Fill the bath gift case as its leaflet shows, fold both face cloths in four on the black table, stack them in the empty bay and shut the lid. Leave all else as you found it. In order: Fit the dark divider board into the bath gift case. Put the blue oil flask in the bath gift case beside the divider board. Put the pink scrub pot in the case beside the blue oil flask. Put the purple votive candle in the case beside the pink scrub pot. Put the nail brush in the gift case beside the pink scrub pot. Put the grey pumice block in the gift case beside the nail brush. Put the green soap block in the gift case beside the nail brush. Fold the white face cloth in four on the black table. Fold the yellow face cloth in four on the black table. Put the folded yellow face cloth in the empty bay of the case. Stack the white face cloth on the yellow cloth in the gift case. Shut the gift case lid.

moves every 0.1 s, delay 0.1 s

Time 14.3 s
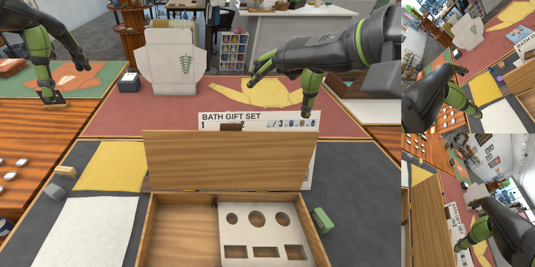C543 R540549325500596527427482566096t515488623i524605624m506606625r490540566l478539559e621547282 L439540332500600500501500400096t515512623i524395624m506394625r490460566l478461560e382528271 E500543

R501505471485502501500
R502504475487502501500
R502504478489501500500
R502503482491501500500
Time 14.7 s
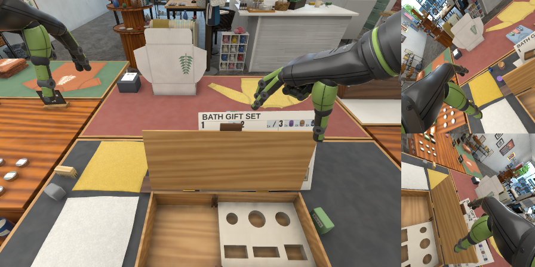C543 R541552314499600508428494570096t515488623i524605624m506606625r490540566l478539559e621546281 L439540332500600500501500400096t515512623i524395624m506394625r490460566l478461560e382528272 E500543

R502502486493501500500e499501501
R501501490496501500500e498501502
R501500494498500499500e499501502
R500499497499500499500
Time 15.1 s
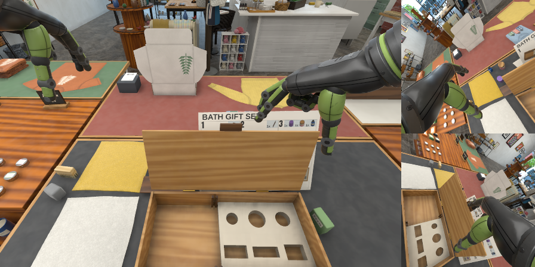C543 R541553309500600501429500571096t515488623i524605624m506606625r490540566l478539559e621546281 L439540332500600500501500400096t515512623i524395624m506394625r490460566l478461560e382528272 E500543

R500499498
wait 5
R500499498
hold
hold
hold
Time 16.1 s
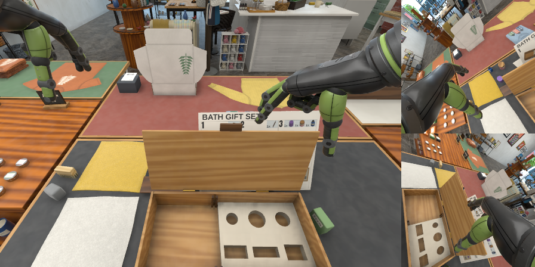C543 R541553309500600500429500571096t515488623i524605624m506606625r490540566l478539559e621546281 L439540332500600500501500400096t515512623i524395624m506394625r490460566l478461560e382528271 E500543

L499506500t500495501i500507501m500505500
L499516501
R500499499 L497530503m500505500
L496541504t500497501m500501500
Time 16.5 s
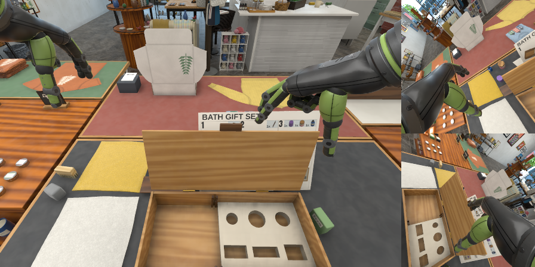C543 R541553309500600500429500571096t515488623i524605624m506606625r490540566l478539559e621546281 L438548333499600500501500400092t515507624i524402625m506399625r490460566l478461560e380532271 E500543

L495548505t500491502i500503501m500503501r500499499l501500499
L495551506t500498500i500501500m501500500r500499500
L496552506t500494501i500503500m500503500e492519492
L496552505t500490501i500505501m500506500r500500497l500500497e493517492
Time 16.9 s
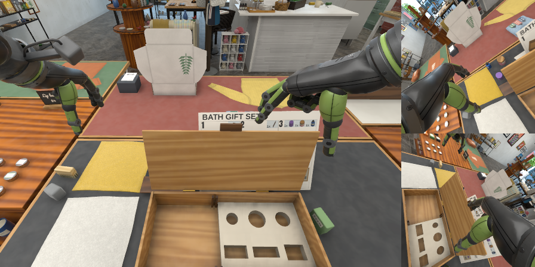C543 R541553309500600500429500571096t515488623i524605624m506606625r490540566l478539559e621546281 L436570336499600499501499400086t515503625i524404626m506400626r490459566l479461559e377541268 E500543

L496551505t500502500i500498500m500501500r500500501l500501500e495516494
L496551506t500505499
L496552506501501500500r500500502l500500502
L495552506
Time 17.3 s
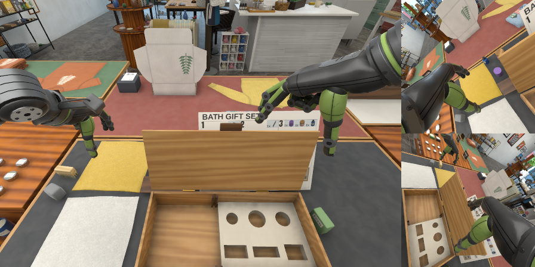C543 R541552309500600500429500571096t515488623i524605624m506606625r490540566l478539559e621546281 L434593339499600500500500400087t515503625i524402626m506402626r490460566l479461559e375548266 E500543

L495551506
L495551506
L496552506
L496551506e503512507
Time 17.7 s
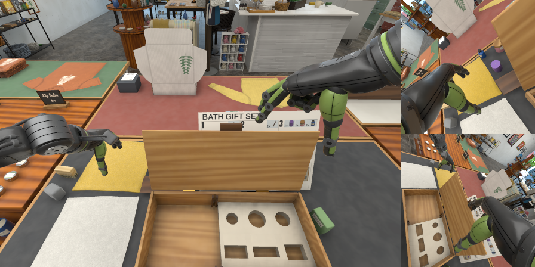C543 R541552309500600500429500571096t515488623i524605624m506606625r490540566l478539559e621546281 L432616342500600500499500400088t515505625i524402626m506401626r490460566l479461560e375556267 E500543

L496549505
L497545505
L497533503
L498520502
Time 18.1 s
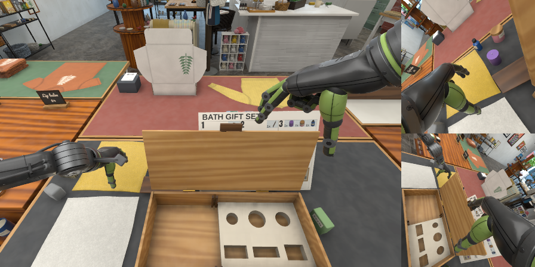C543 R541552309500600500429500571096t515488623i524605624m506606625r490540566l478539559e621546281 L431635344500600500499500400088t515505625i524402626m506401626r490460566l479461560e377561270 E500543

L499508501
hold
L501499499
hold
L501499499
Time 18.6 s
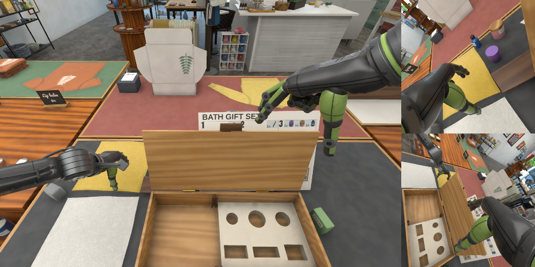C543 R541552309500600500429500571096t515488623i524605624m506606625r490540566l478539559e621546281 L430638345500600500499500400088t515505625i524402626m506401626r490460566l479461560e378563271 E500543

L505500499
L511503499
L520507499
L528510499
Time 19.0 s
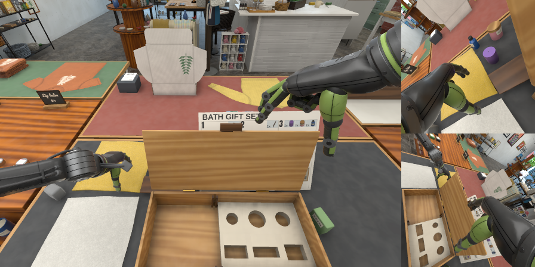C543 R541552309500600500429500571096t515488623i524605624m506606625r490540566l478539559e621546281 L435640345500600500499500400088t515505625i524402626m506401626r490460566l479461560e380564274 E500543

L533511500
L534513500e518511523
L529515499e518512520
L522517499e515512515
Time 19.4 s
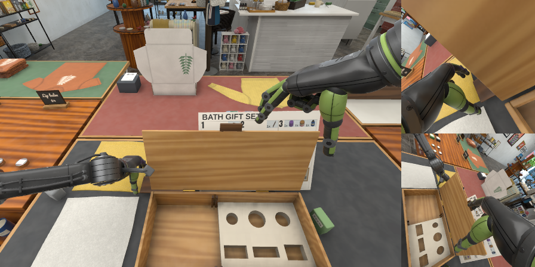C543 R541553309500600500429500571096t515488623i524605624m506606625r490540566l478539559e621546281 L449646345499600500499500400088t515505625i524402626m506401626r490460566l479461560e387570283 E500543

L514517499
L508516499
L504511499
L502507499
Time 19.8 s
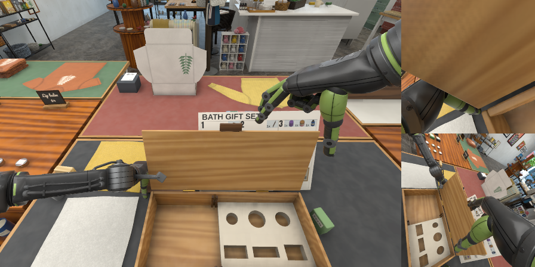C543 R541552309500600500429500571096t515488623i524605624m506606625r490540566l478539559e621546281 L453653345499600500499500400088t515505625i524402626m506401626r490460566l479461560e391574286 E500543

L501503499
L501500499
hold
hold
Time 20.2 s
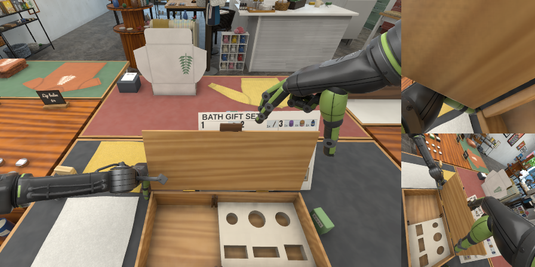C543 R541552309500600500429500571096t515488623i524605624m506606625r490540566l478539559e621546281 L454654345500600500499500400088t515505625i524402626m506401626r490460566l479461560e391575286 E500543

hold
hold
L499498499
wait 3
Lt500489500i500511500m500511500
hold
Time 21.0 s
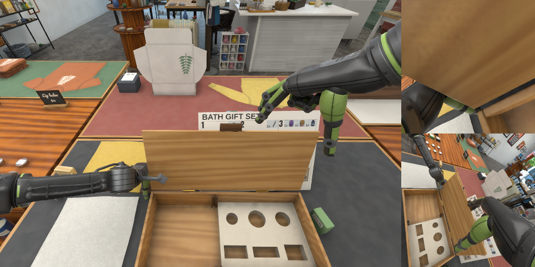C543 R541552309500600500429500571096t515488623i524605624m506606625r490540566l478539559e621546281 L453654345500600500499500400084t515502625i524404626m506403626r490460566l479461560e391575286 E500543

Lt500490500i500510500m500511500
Lt500491500i500510500m500512500
Lt500497500i500501500m500502500
Lt500486500i499504500m500504499r500500498l500500498
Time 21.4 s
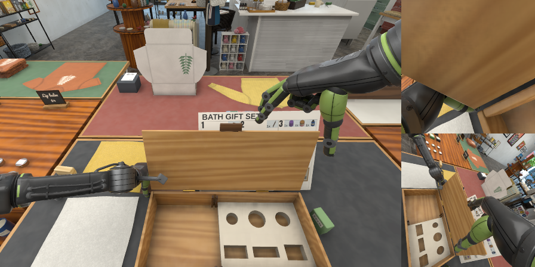C543 R541552309500600500429500571096t515488623i524605624m506606625r490540566l478539559e621546281 L453654345500600500499500400067t515496625i524414626m506414626r490460566l479461560e391575286 E500543

Lt501475498i499508500m500508498r500500497
Lt501473498i499511500m500511498l501500497
Lt502474497i499513499m500514498r500500497
Li499514499r500500497l501499497
hold
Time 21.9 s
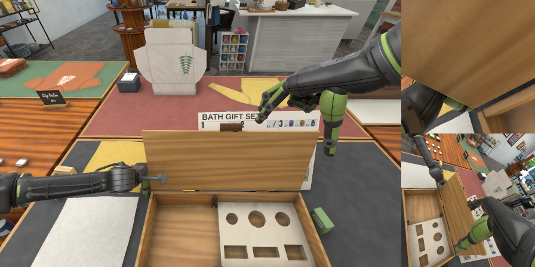C543 R541552309500600500429500571096t515488623i524605624m506606625r490540566l478539559e621546281 L453654345500600500499500400065t515492625i524413626m507413625r491460563l479461557e391575286 E500543

Lr500500497l500500498
Ll500500498
R499499499t500511501i500485501m500488500 L499497499r499500497l500500498
R496500499501499501500 L499493498
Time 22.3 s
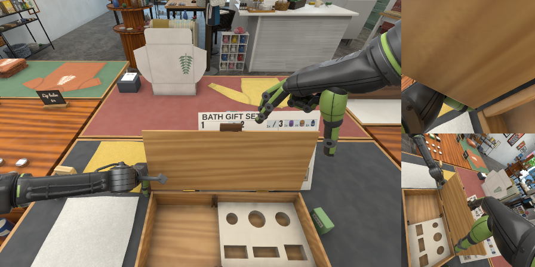C543 R541552309500600500429500571096t515490624i524602625m506604625r490540566l478539559e621546281 L453654345500600500499500400065t515493625i524413626m507413625r490460559l479460553e391575286 E500543

R490503500t500513501i500487500m500488500 L497487499r500499498l500499498
R484505501502498502500t500512500i500490500m500488500 L495479499
R478507503504497502500t500513500i500488500m500488500 L488475499
R474509503505497503500t500512500i500488500m500488500 L479474500t501474497r499499499l500499499e484481487
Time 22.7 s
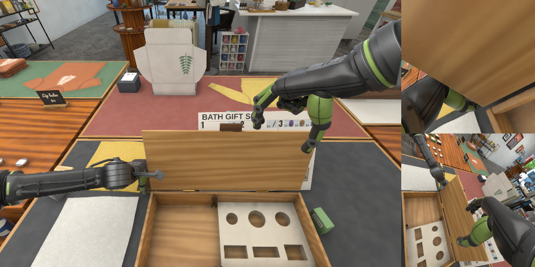C543 R535555310498600503427496569064t515507624i524584626m506587625r490540566l478539559e618547285 L451646344499600500499500400064t515493625i524413626m507413625r491459557l479459551e388571284 E500543

R470511503505497503500t500511500i500489500m500488500 L468476500e481480481
R469512504505496503500t500511500i500495500m500488500 L460481500e478482474
R468511504506496504500t500509500i500495500m500495500 L455486500r500498499e479486471
R469512504506496504500t500502500i500497500m500496500 L454487501500500499500e482488471
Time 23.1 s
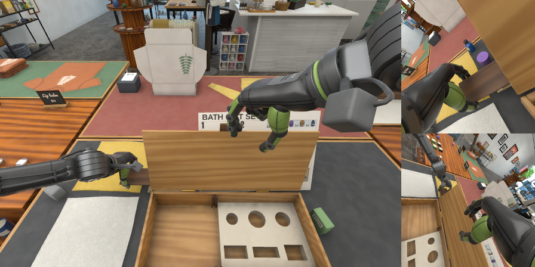C543 R521560312493599511424488564039t515520624i524574626m506573625r490540566l478539559e612550292 L434638345500600500499500400064t515493625i524413626m507413625r490458556l478458551e379563273 E500543

R470512504506497503500t500502500 L454486500e484489471
R470511504505497503500t500505499i499496499m500495499r500500499 L454485500500499499500e486488472
R470511504505496504500t500502500i500499500m501499500r500501500 L460485498497496497500
R470511504506496504500 L472483497494492494500
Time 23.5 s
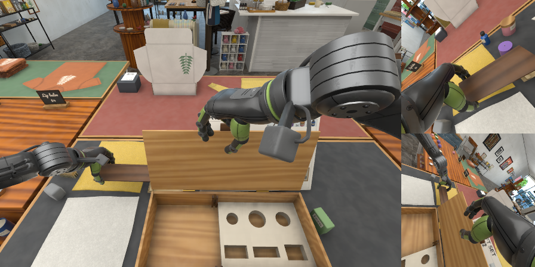C543 R507565315487598518422479559032t515524624i523570625m506570625r490540566l478539559e603553299 L415632345502600498502498400064t515493625i524413626m507413625r490457556l478458551e373558261 E500543

R471512504506497504500m500501500 L486484495492489492500
R471512504507497505500i500501500 L497485494492488490500
R471512504507497505500 L503487493492488490500
R471512503507498505500r500499500 L505488492492488490500
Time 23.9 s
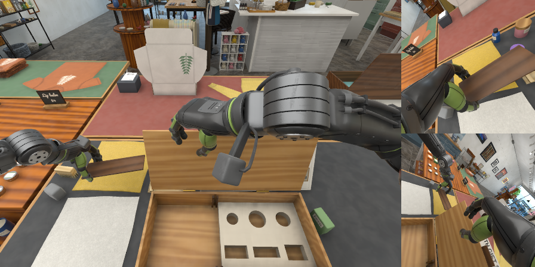C543 R494571318480595526421469552034t515522624i524571625m506571625r490541566l478539559e594559305 L412626342517598488518485403064t515493625i524413626m507413625r490457556l478458551e372556258 E500543

R471512504508499506500 L506488492491487490500
R470511504509499507500 L507488491491487490500
R471511503509499507500 L508487490491488491500
R471512503509499507500e479519504 L508485489492488491500
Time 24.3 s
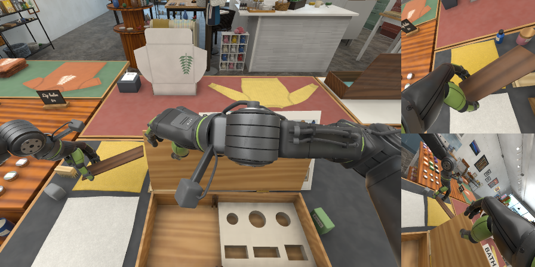C543 R480576320472589537423456547034t515522624i524571625m506571625r490540566l478539559e584568308 L416621338535592481533469411064t515493625i524413626m507413625r490457556l478458551e372555258 E500543

R471512503509500507500e478521503 L509484488492488490500
R471512503509500507500 L509484486491488490500
R470512504509500507500 L509484486491488490500
R470512504510499507500 L510483486492488490500
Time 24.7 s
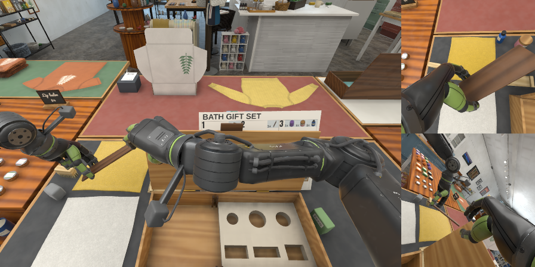C543 R466582323463580548428443540034t515522624i524571625m506571625r490540566l478539559e574577308 L420615333552583478543453423064t515493625i524413626m507413625r490457556l478458551e372554255 E500543

R471512504510499507500 L511483486492488490500
R472512504509500507500 L511484486492489491500
R474511503508500506500e479521493 L509487488494491492500
R478510502507499505500e483515494 L506490492496494495500
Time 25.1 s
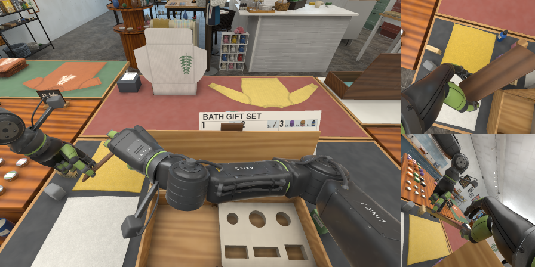C543 R453587325456569557434432531034t515522624i524571625m506571625r490540566l478539559e564588306 L425608328566573480547439436064t515493625i524413626m507413625r490457556l478458551e371554252 E500543

R484507502506499504500 L504494495498496497500
R491504501503500503500
R496501500502500502500
hold
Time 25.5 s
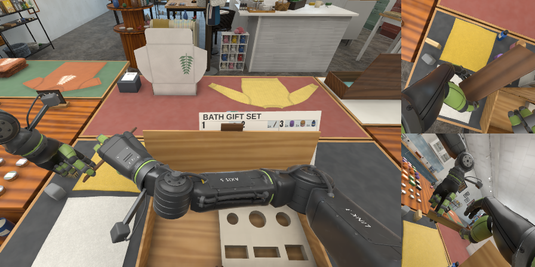C543 R448589326453564561437427527034t515522624i524571625m506571625r490540566l478539559e561592304 L426607327568570481548437439064t515493625i524413626m507413625r490457556l478458551e371554251 E500543

hold
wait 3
R502498499 L502498499
hold
hold
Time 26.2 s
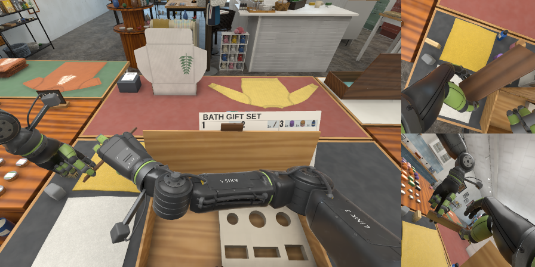C543 R448589326452563561437427526034t515522624i524571625m506571625r490540566l478539559e561592304 L426607327568570481548437439064t515493625i524413626m507413625r490457556l478458551e371553251 E500543

hold
R499500501t500505500i500495500m500496500
R497502504500499499500
R494506508500498498500t500505500i500495500m500496500
R491508511500497498500t500504499m500499500
